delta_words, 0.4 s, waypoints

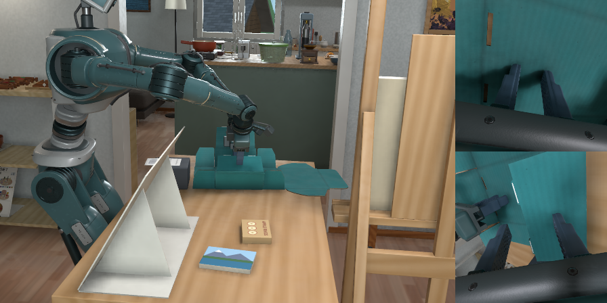R 49 471 1606, -3 84 55, 2 55 -84, 54. L 43 572 1771, 1 99 -16, 3 -16 -99, 28. Base. Camera 590, 1 28 96, 100 -2 0

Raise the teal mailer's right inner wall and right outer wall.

R down 8 away 37 tipaway 9 L down 12 tipnear 1 open 1 B500500500
